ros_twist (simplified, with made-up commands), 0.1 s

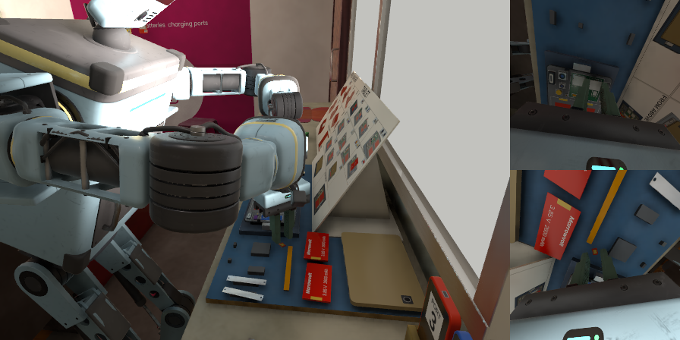R 441 -57 40, 0 0 -100, -79 -62 0, 21. L 436 176 62, 0 0 -100, 100 0 0, 21. Base. Camera 491 -656 460, -16 90 -40, 99 15 -4

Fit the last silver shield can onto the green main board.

right_twist: {linear: {x: 0.000, y: 0.000, z: 0.000}, angular: {x: 0.00, y: 0.00, z: 0.00}}
right_gripper: {position: 0.021}
left_twist: {linear: {x: 0.002, y: -0.004, z: -0.029}, angular: {x: 0.00, y: 0.00, z: 0.00}}
left_gripper: {position: 0.018}
cmd_vel: {linear: {x: 0.000, y: 0.000}, angular: {z: 0.00}}
